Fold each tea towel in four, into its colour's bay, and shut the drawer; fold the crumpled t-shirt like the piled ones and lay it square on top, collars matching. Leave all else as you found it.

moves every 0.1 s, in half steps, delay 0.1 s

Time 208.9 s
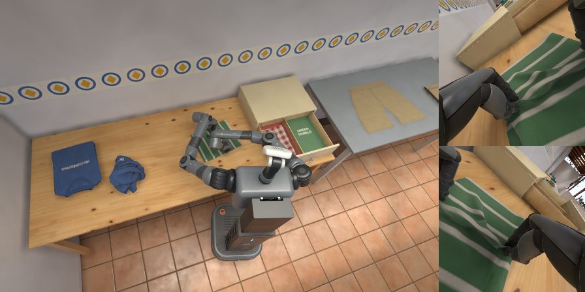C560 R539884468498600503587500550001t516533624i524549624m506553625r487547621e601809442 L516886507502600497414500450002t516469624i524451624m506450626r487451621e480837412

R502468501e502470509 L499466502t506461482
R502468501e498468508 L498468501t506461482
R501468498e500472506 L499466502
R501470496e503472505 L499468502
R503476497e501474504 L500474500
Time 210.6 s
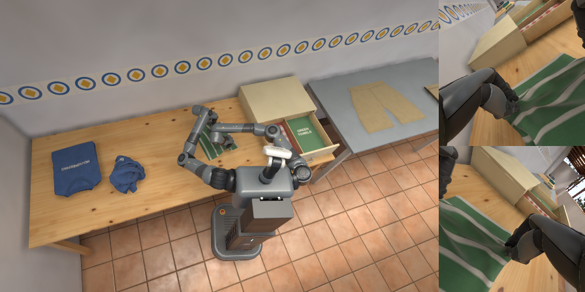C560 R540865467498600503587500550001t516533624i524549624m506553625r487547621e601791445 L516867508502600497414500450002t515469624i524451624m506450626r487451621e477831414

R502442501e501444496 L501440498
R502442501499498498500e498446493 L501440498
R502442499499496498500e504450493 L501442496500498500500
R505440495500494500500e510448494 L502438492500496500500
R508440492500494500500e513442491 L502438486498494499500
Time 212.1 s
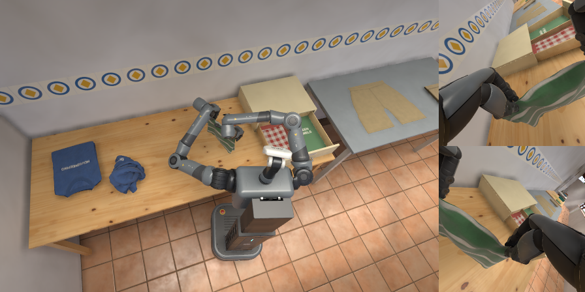C560 R549825457498600503571500570001t516533624i524549624m506552625r487547621e616752440 L517826491502600498428500430002t515469624i524451624m506450626r487450622e465821406

R527474470498482499500 L504474445500482500500
R526476474498480499500 L504476445500482500500m500514492
R523478475499480498500 L502478445499480502500t507461482
R523480477499482498500 L502480445499480502500
R518486480499484498500 L502484453500484500500
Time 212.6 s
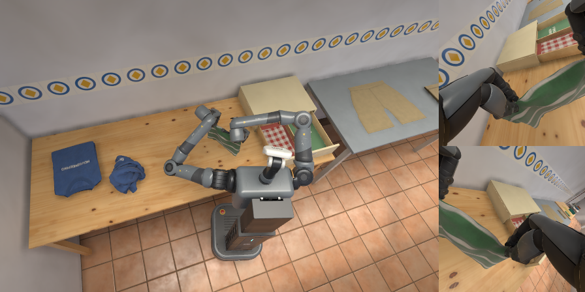C560 R556818449498600502557500582001t516533624i524549624m506552625r487547621e627747438 L518819476502600499442500418002t514469624i524451624m506450626r487450622e460821395

R512490485498488499500 L503490466500488500500
R508496492500494500500 L501496482
R502498499500498500500
hold
R500500500
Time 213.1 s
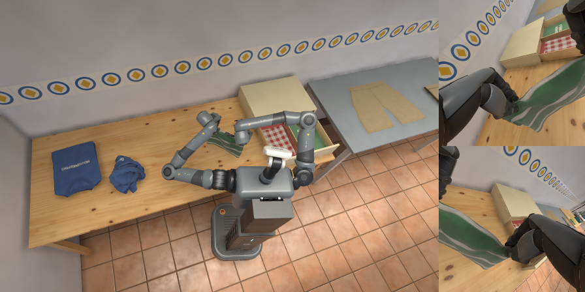C560 R559816446498600501550500587001t516533624i524549624m506552625r487547621e631745437 L518817468502600499450500413002t514468624i524451624m506450626r487450622e459821390

L500498500
R500490500e501488498 L502490501e499490502
R500474500e501472498 L502474501e499474502
R500460500e501460498 L500460500e499460502
R501454498e502458499 L501452498e501456504
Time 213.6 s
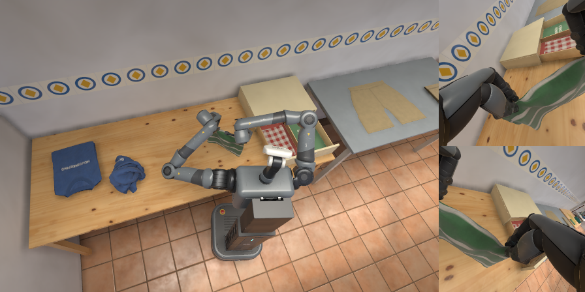C560 R559813446498600501550500587001t516533624i524549624m506552625r487547621e631743437 L518815468502600499450500413002t514469624i524451624m506450626r487450622e459818391

R501456498e502460501 L501454498e501458504
R502464501e499462502 L500464500e501462498
R500480500e498472501 L500482500e501474496
R500496500 L500496500
hold
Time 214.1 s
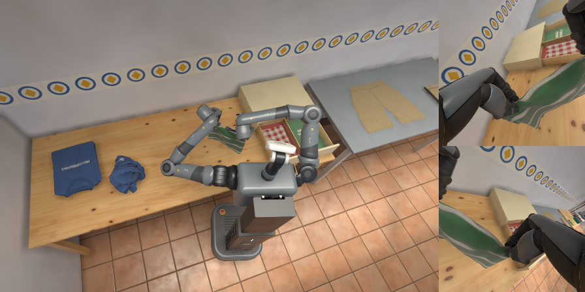C560 R559803446498600501550500587001t516533624i524549624m506552625r487547621e631732437 L518804468502600499450500413002t514469624i524451624m506450626r487450622e459808391

hold
hold
hold
hold
hold
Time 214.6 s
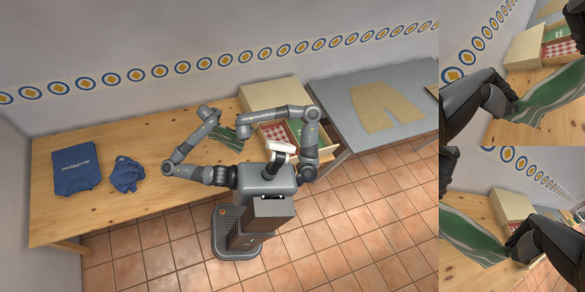C560 R559803446498600501550500587001t516533624i524549624m506552625r487547621e631732437 L518805468502600499450500413002t514469624i524451624m506450626r487450622e459808391

hold
hold
hold
hold
hold
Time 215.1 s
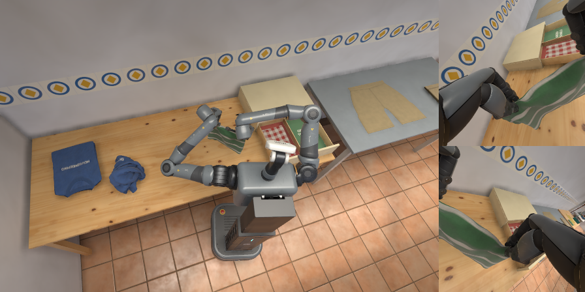C560 R559803446498600501550500587001t516533624i524549624m506552625r487547621e631732437 L518805468502600499450500413002t514469624i524451624m506450626r487450622e459808391

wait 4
B500500499
B500500494
B500500485
B500500474
L504498501 B500500465
B500500458
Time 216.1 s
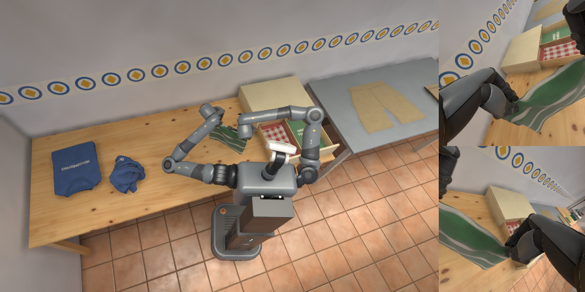C560 R564803447499600501554500584001t516533624i524549624m506552625r487547621e634732435 L524805471502600499446500416002t514469624i524451624m506450626r487450622e460808395

L504500501 B500500451
R502498499 B500500445
B500500439
B500500433
R502500501 B500500428
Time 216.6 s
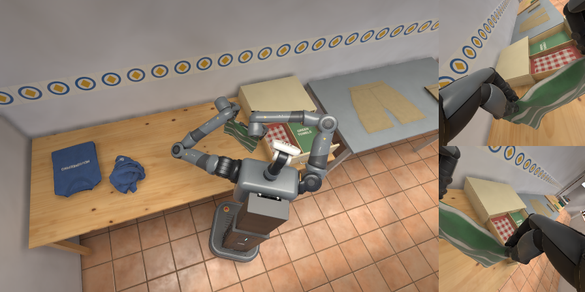C560 R583803448499600501570500572001t516533624i524549624m506553625r487547621e649732423 L549805480502600499430500429002t514469624i524451624m506450626r487450622e470808417

B500500423
R502500499 L502498499 B500500420
L502498499 B500500417
B500500416
B500500415
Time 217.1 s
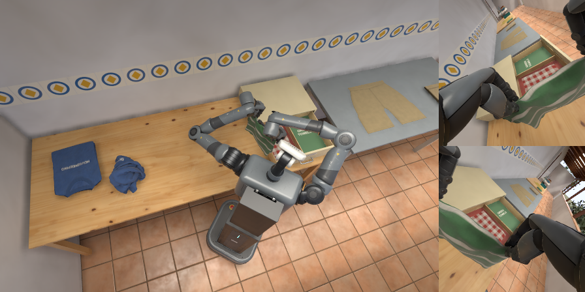C560 R610803443499600502587500549001t515533624i524549624m506553625r487547621e665732401 L587805484501600498412500452002t515469624i524451624m506450626r487451622e492808446

B500500416
B500500417
B500500420
B500500423
B500500427
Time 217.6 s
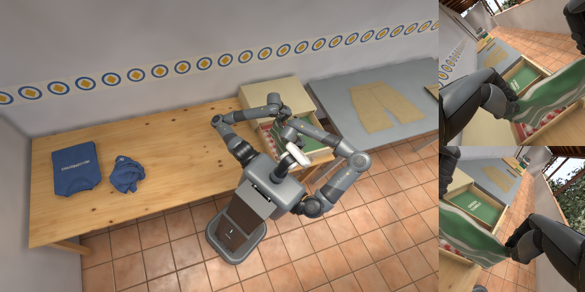C560 R635803430500600502598500520001t514533624i524548624m506553625r487547621e676732373 L626805476501600498402500481002t516469624i524451624m506450626r487451621e525808469

B500500431
B500500437
B500500443
B500500451
L498500501 B500500458
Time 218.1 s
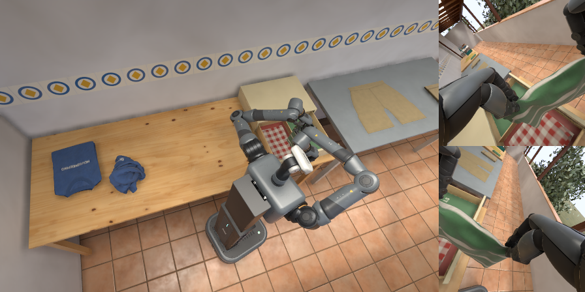C560 R652803415500600502600500496000t514534624i524548624m506553625r487547621e677732349 L653805462500600498400500504002t516468624i524451625m506450626r487451621e555808479

R498500501 B500500466
B500500474
B500500483
L498500501 B500500492
B504500503
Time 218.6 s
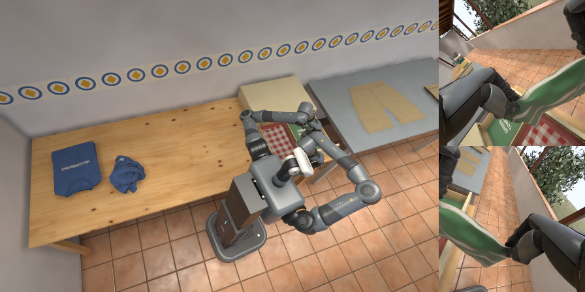C560 R658803407500600502599500486000t514534624i524548624m506553626r487547621e676732338 L664805454500600498401500515002t517468624i524451625m506450626r487451621e569808481

B512500517
R501500502 B524501535
R504502507 L504502507 B536502551
B545503561
L504504509 B549503566
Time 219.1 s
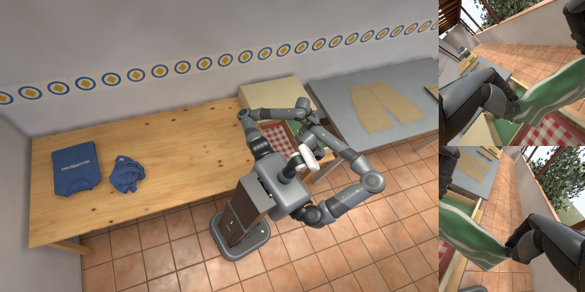C560 R661803421500600502600500497000t514534624i524548624m506553626r487547621e685732350 L662804467500600498400500503002t516468624i524451625m506450626r487451621e567808484

B551503569
B550503567
B546503562
B539502552
B529501538
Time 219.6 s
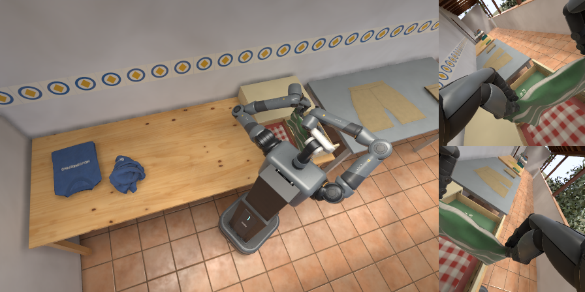C560 R665803453500600502598500522000t514534624i524548624m506553626r487547621e705732390 L654805498501600498402500479002t516468624i524451625m506450626r487451621e557808490

B517501521
L498496491
R499496489 L499494487
hold
hold
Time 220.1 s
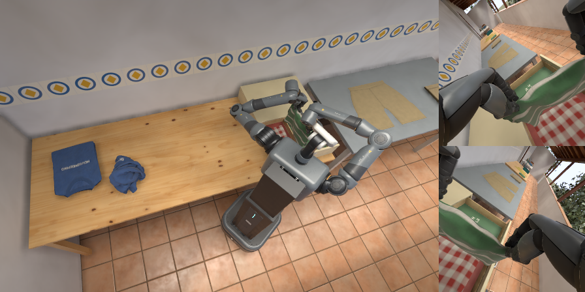C560 R665803460500600502596500527000t514534624i524548624m506553626r487547621e710732403 L652804504501600498404500474002t516468624i524451625m506450626r487451621e555808492

R501502504
hold
hold
hold
hold
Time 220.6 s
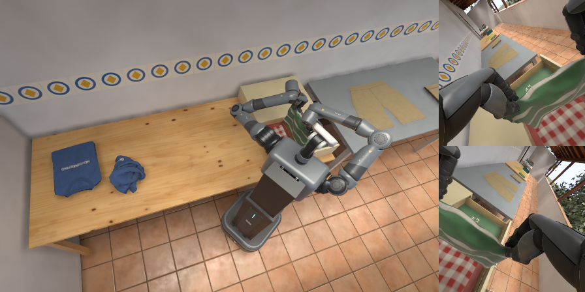C560 R665803460500600502596500527000t514534624i524548624m506553626r487547621e710732403 L652805505501600498404500474002t516468624i524451625m506450626r487451621e555808492

L500500500
hold
hold
hold
hold
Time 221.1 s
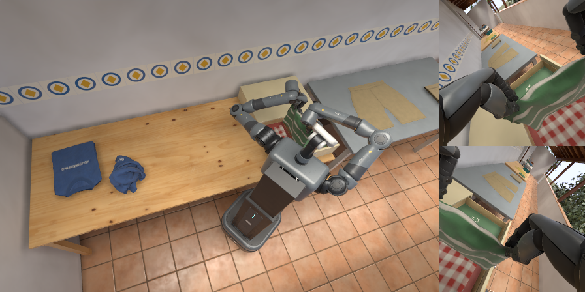C560 R665803460500600502596500527000t514534624i524548624m506553626r487547621e710732403 L652805505501600498404500474002t516468624i524451625m506450626r487451621e555808492

hold
hold
hold
hold
hold
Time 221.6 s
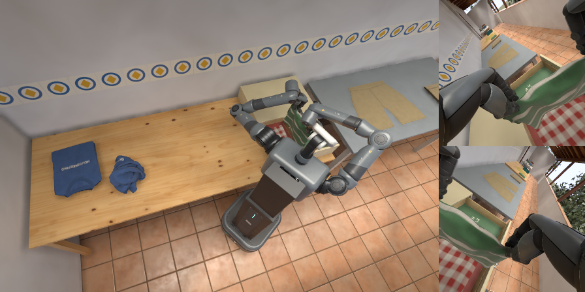C560 R665803460500600502596500527000t514534624i524548624m506553626r487547621e710732403 L652805505501600498404500474002t516468624i524451625m506450626r487451621e555808492

hold
hold
hold
hold
hold
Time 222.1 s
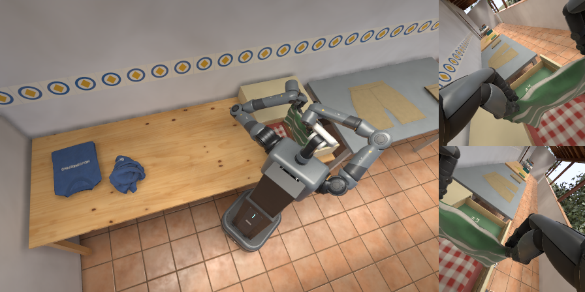C560 R665803460500600502596500527000t514534624i524548624m506553626r487547621e710732403 L652805505501600498404500474002t516468624i524451625m506450626r487451621e555808492

hold
hold
hold
hold
hold
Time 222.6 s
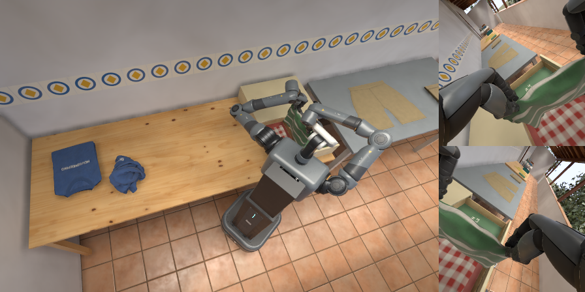C560 R665803460500600502596500527000t514534624i524548624m506553626r487547621e710732403 L652805505501600498404500474002t516468624i524451625m506450626r487451621e555808492

hold
hold
hold
hold
R493508502 L491506502
R486516507500498500500 L482516506500498500500
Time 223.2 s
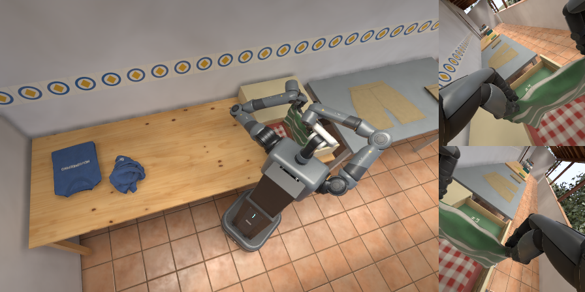C560 R665803460500600502596500527000t514534624i524548624m506553626r487547621e710732403 L651805505501600498404500474002t516468624i524451625m506450626r487451621e555808492

R480526513500496500500 L473526509500496500500
R477532517 L468532512
R479534515500496500500 L470536513500496500500
R484536512 L476538512
R489536511502496501500 L481538509499496502500
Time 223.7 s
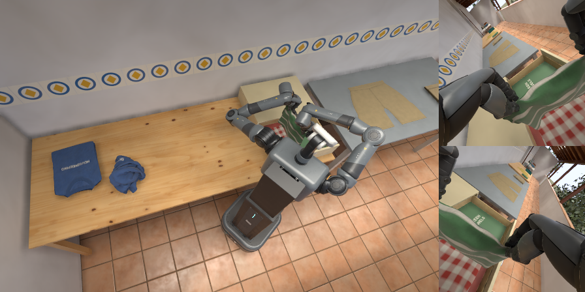C560 R660811464500600501596500530000t514534624i524548624m506553626r487547621e706735409 L644813508501600498404501470002t516468624i524451625m506450626r487451621e549814485

R492536508502496501500 L486536507499496502500
R495538505499496502500 L491538504
R495540503499496502500 L495540503500498500500
R501542502 L501544502
R504546501 L506546502502498501500
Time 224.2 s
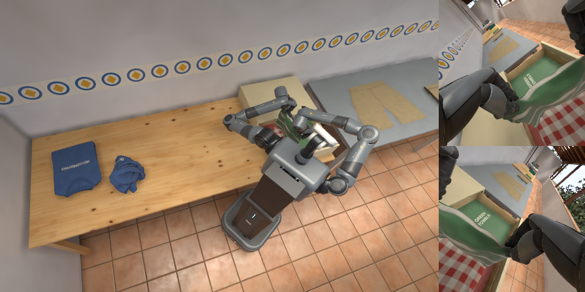C560 R658822466499600502595500533001t514534624i524548624m506553626r487547621e704740414 L641823509501600498405500468002t516468624i524451625m506450626r487451621e544818479

R508546502 L510546503
R512544503 L512544503
R515536504 L515536506
R521528506501500498500 L519528507501500498500
R530518510501500496500 L530518510501500496500
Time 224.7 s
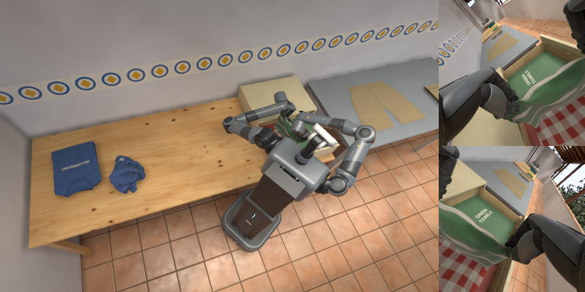C560 R661833467499600502595500533001t514534624i524548624m506553626r487547621e704745417 L644835510501600498406500467002t516468624i524451625m506450626r487451621e543821476

R538514512501500496500 L538514512501500496500
R542510513503500497500 L542510513501500496500
R542508513503500495500 L542508513502500494500
R541506515502500494500 L542504513504500493500
R540504515502500494500 L540504515503500495500
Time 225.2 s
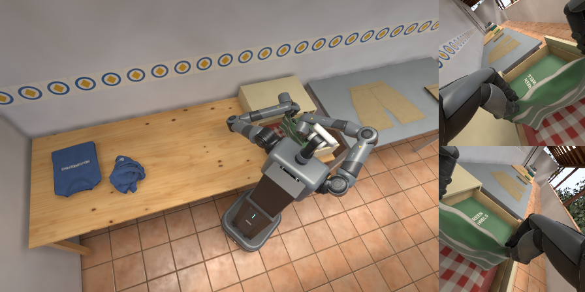C560 R672837470504600504595495532001t514534624i524548624m506553626r487547621e707747416 L655838514505600499406504467002t515468624i524451625m506450626r487451621e550823480

R540504515502500494500 L540502515502500494500
R540504515503500495500 L540504513502500494500
R540508513504500493500 L540508513502500492500
R538512512502498492500 L540512513502500492500
R536516512502498494500 L538514512504500493500
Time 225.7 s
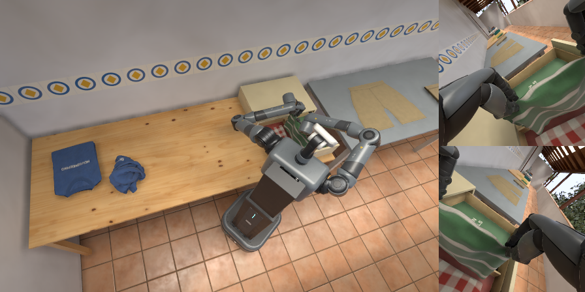C560 R683838474509599506594489532001t514534624i524548624m506553626r487547621e710747414 L666840518510599501406510468002t515468624i524451625m506450626r487451621e558825483

R538518512502500494500 L536516514504500493500
R538518512503500495500 L536518512502500494500
R536518512503500495500 L536520512502500494500
R534520513502500494500 L536520512503500495500
R532524511502500494500 L532522511503500495500
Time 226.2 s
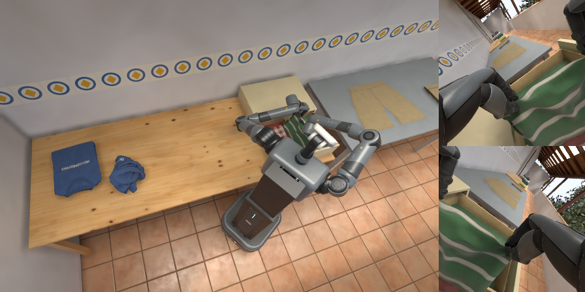C560 R693843478514599507593484532000t514534624i524548624m506553626r487547621e712749414 L676845521516599503407516468002t515468624i524450625m506450626r487451621e565828484

R532526511503500495500 L532526511502500494500
R530526510503500495500 L530526512502500494500
R525522509501500496500 L525522509
R517518505 L519516507503500497500
R510510503501500498500 L510508501
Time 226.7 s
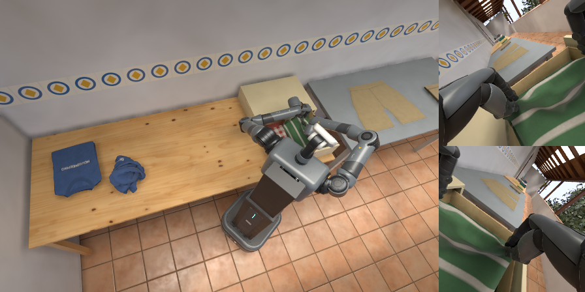C560 R701850480518598508593480532000t514534624i524548624m506553626r487547621e713753415 L684851524519598504407520468002t515468624i524450625m506450626r487451621e571831484

L502502499
hold
hold
hold
hold
L500500500
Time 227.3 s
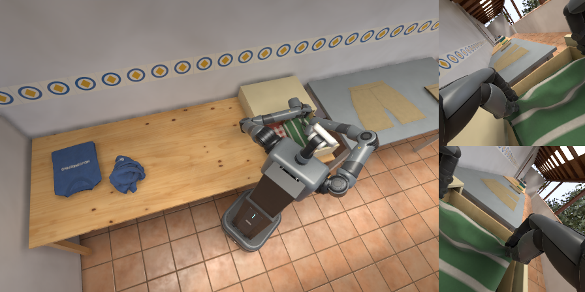C560 R702851481519598509593479532000t514534624i524548624m506553626r487547621e713754415 L685852524520598505407521468002t515468624i524450625m506450626r487451621e572832484

hold
R502500501 L502500501
R507502504 L507502504501500498500
R513506506501500498500 L515506506
R521510508501500496500 L521510508501500496500
R525512509502500494500 L525514509502500494500
R525514507503500495500 L525516509502500494500
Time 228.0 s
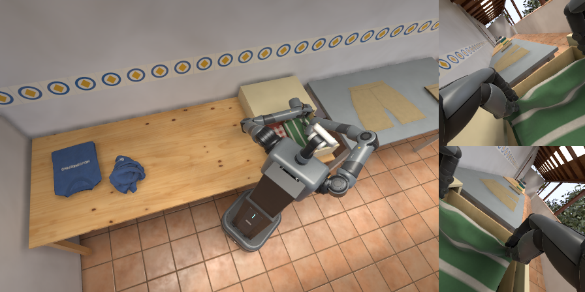C560 R704852482520597509592478532000t514534624i524548624m506553626r487547621e713755416 L688853525522597506408522468002t515468624i524450625m506450626r487451621e574832484

R523516506503498497500 L525516509502500494500
R521518508501498496500 L523516508
R521518508501500496500 L521516506501500496500
R521520508501500496500 L521520506
R519520507501500496500 L519522507501500496500
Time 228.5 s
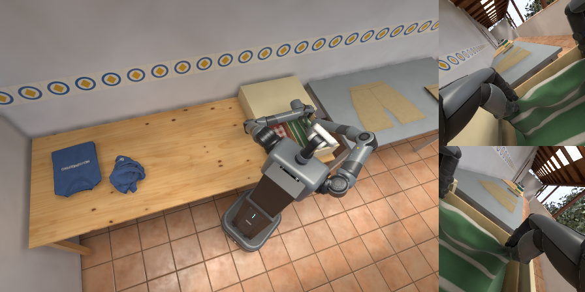C560 R711856484524596511591474532000t514534624i524548624m506553626r487547621e714758416 L695858527526596506409527469002t515468624i524450625m506450626r487451621e579834483

R519522507 L519522507
R517522505502500499500 L517522505501500496500
R514520504502500499500 L515518504
R510514503 L510514503
R504506501501500498500 L504506501
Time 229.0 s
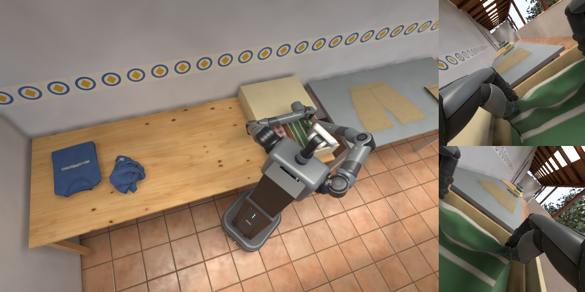C560 R716862486526596512591471531000t514534624i524548624m506553626r487547621e714763418 L700864529528596507410529469002t515468624i524450625m506449626r487451621e584836482

hold
hold
hold
R502502501 L502502501
R506506502 L504506501502500499500
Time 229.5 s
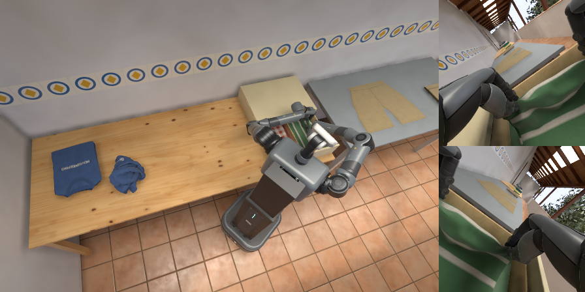C560 R716863486527596512590471531000t514534624i524548624m506553626r487547621e714763418 L700864529529596507410529469002t515468624i524450625m506449626r487451621e584836482

R508510502501500498500 L506508502
R506510502 L506508502
R506508502 L506508502501500498500
R506508502501500498500 L506508502
R506508502 L506508502
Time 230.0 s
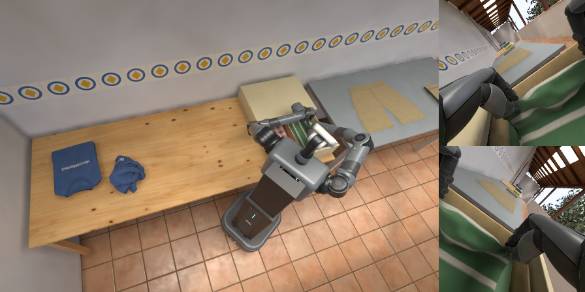C560 R718865486528595512590470531000t514534624i524548624m506553626r487547621e713765418 L701866530530595508410531469002t515468624i524450625m506449627r487451621e585836481

R504510501501498498500 L506508502501500498500
R504510501 L506510502
R504510501501500498500 L504510501
R506510502 L504508501502502499500
R506510502 L504510501
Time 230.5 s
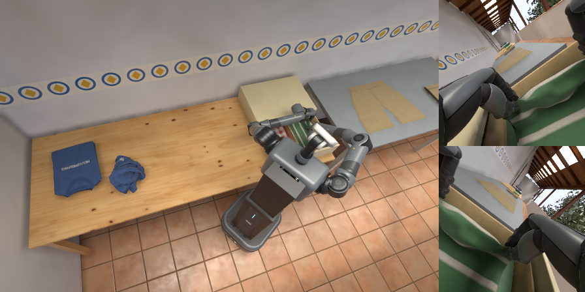C560 R719868487529595512590468531000t514534624i524548624m506553626r487547621e713767419 L703869530530595508410531469002t515468624i524450625m506449627r487451621e587837481

R504510501501500498500 L504510501501500498500
R504510501 L504510501
R504510501 L504510501
R504510501 L504510501
R504510501 L504510501501500498500
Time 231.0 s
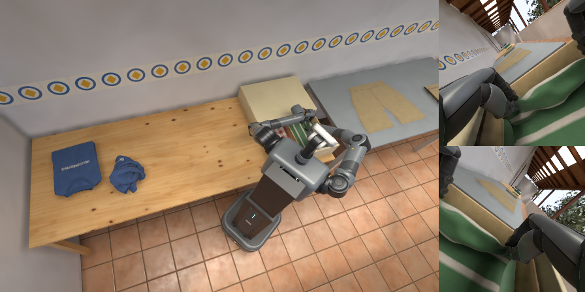C560 R721870487530594512589467531000t514534624i524548624m506553626r487547621e713770420 L704872531532594509411533469002t515468624i524450625m506449627r487451621e588837480

R504510501 L504510501
R502510501501500498500 L504510501
R502510501 L504510501
R504512501 L502510501
R504512501 L502512501
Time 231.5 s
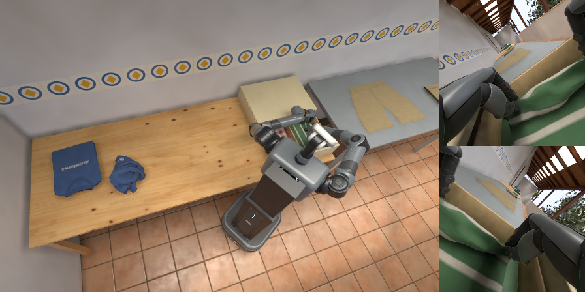C560 R722873487531594512589467531000t514534624i524548624m506553626r487547621e712772421 L705875531532594509411533470002t515468624i524450625m506449627r487451621e589838480

R502510501 L504512501501500498500
R502510501 L504510501
R502510501501500498500 L502510501
R502510501 L500512500
R502508501 L500508500
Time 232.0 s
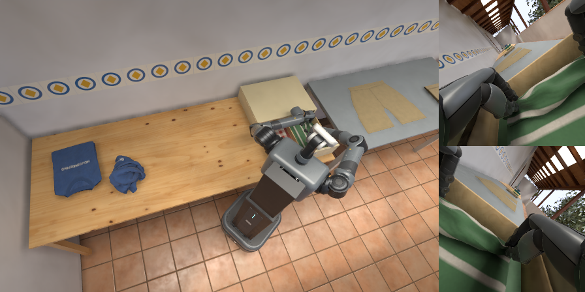C560 R723876488531594512589466531000t514534624i524548624m506553626r487547621e712775421 L706877532533594509411534469002t515468624i524450625m506449627r487451621e590838479

L500504500
R501502498
hold
hold
hold
